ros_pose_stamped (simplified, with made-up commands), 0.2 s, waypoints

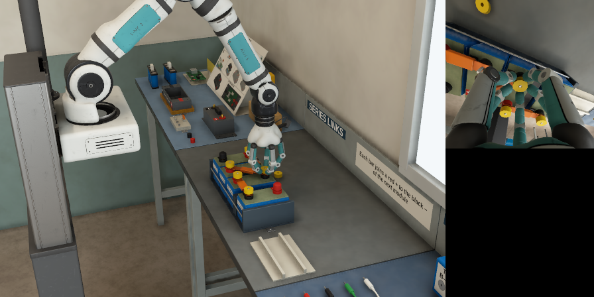R 557 -2 970, 1 0 -100, -52 -86 0, 29, tips 0 -23 146, 21 -7 146, 12 18 146, -13 18 146, -21 -7 146. Base. Camera -43 -1555 1858, 26 86 -44, 95 -30 -3
pose: {position: {x: 0.5575, y: -0.0023, z: 0.9704}, orientation: {x: -0.963, y: 0.268, z: -0.003, w: 0.001}}
gripper: {position: 0.0286}
thumb: {thumb_x: 0.0000, thumb_y: -0.0229, thumb_z: 0.1460}
index: {index_x: 0.0213, index_y: -0.0067, index_z: 0.1464}
middle: {middle_x: 0.0123, middle_y: 0.0183, middle_z: 0.1462}
ring: {ring_x: -0.0128, ring_y: 0.0179, ring_z: 0.1462}
little: {little_x: -0.0207, little_y: -0.0069, little_z: 0.1461}
base: {forward: 0.0000, left: 0.0000, turn_left: 0.000}

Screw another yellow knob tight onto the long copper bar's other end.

pose: {position: {x: 0.5574, y: -0.0023, z: 0.9705}, orientation: {x: -0.999, y: 0.040, z: -0.002, w: 0.001}}
gripper: {position: 0.0325}
thumb: {thumb_x: 0.0000, thumb_y: -0.0245, thumb_z: 0.1466}
index: {index_x: 0.0235, index_y: -0.0072, index_z: 0.1467}
middle: {middle_x: 0.0143, middle_y: 0.0195, middle_z: 0.1460}
ring: {ring_x: -0.0140, ring_y: 0.0197, ring_z: 0.1469}
little: {little_x: -0.0234, little_y: -0.0076, little_z: 0.1467}
